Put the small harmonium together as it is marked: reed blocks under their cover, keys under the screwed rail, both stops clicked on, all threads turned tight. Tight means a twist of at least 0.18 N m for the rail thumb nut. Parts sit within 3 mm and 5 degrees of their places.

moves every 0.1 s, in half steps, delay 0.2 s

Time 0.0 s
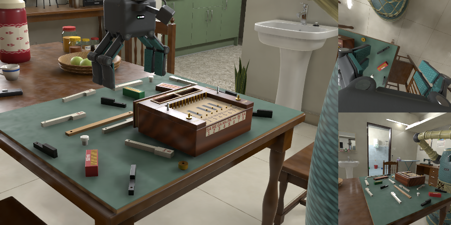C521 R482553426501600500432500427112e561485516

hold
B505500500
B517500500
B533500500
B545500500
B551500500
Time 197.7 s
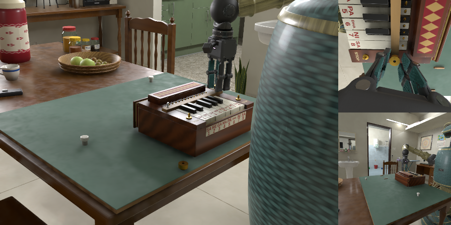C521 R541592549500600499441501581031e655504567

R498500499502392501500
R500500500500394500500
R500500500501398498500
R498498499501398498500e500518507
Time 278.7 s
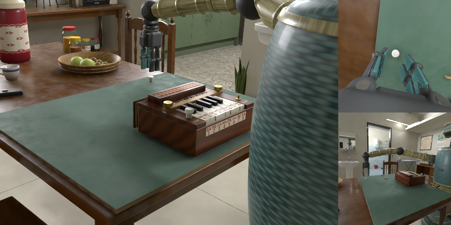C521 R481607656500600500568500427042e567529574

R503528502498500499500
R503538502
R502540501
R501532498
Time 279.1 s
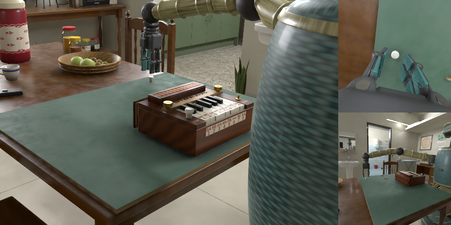C521 R481610656500600499568500427042e566531574

R501520498
R498512499
R500504500
hold
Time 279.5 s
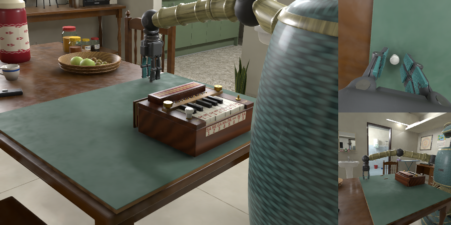C521 R482617656500600499568499427042e566535575

hold
R498498499500500500472
R498498499
hold
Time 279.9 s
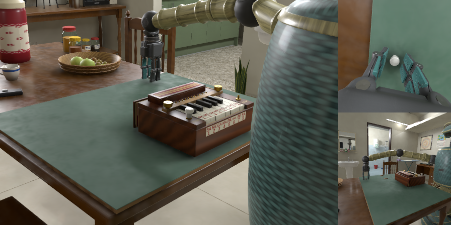C521 R482618657500600499568499427042e566535575

hold
hold
hold
R501486498
R502470497
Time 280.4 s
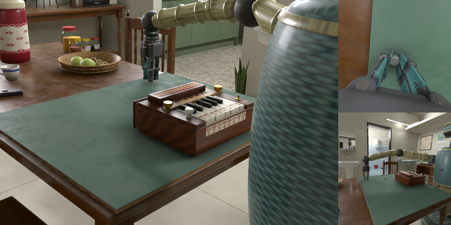C521 R482618657500600499568499427020e566535575

R509448487
R518438469
R535444442
R547462419
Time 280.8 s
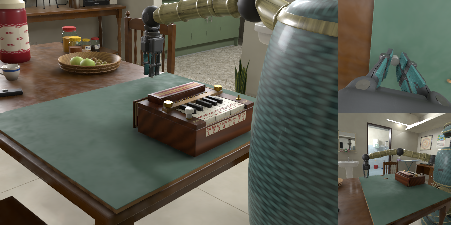C521 R483611655500600499568499427020e568531575

R557472404
R561474397498498499500
R563472395
R563472395496498500500
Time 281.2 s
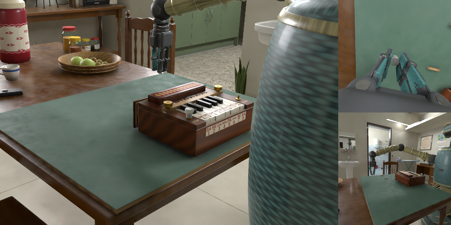C521 R493603637500600501569501427020e589514577

R563474395
R563474395497498498500
R564472394
R561472394498498499500
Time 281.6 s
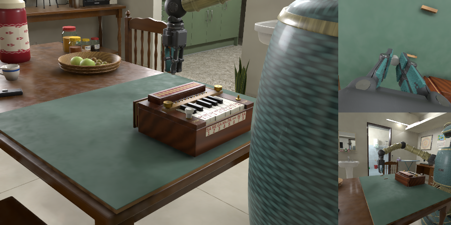C521 R505598618499600500569500428020e611502575

R561474397
R563474395
R563474395498498499500
R561474394
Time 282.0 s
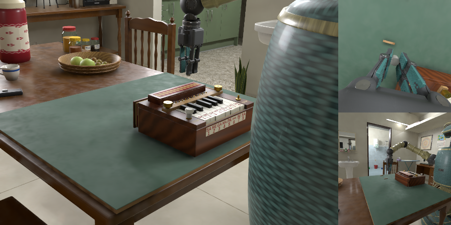C521 R520591593499600501570501429020e630496570

R561472394497498498500e573498478
R563472395e571504479
R561474397498498499500e569506478
R561474397499498497500e566506478
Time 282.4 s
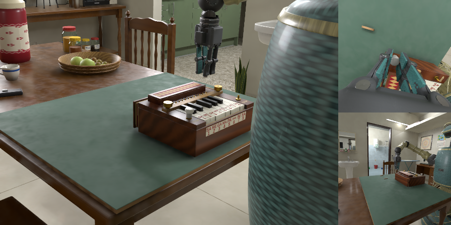C521 R533585570499600500572501430020e647494565

R563476395
R561482397
R552502412497498498500
R539522432
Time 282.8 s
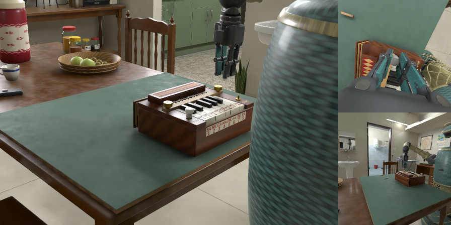C521 R545581551500600501572501431020e662495560

R522532462
R509530487
R502518497
R498506499e501508506
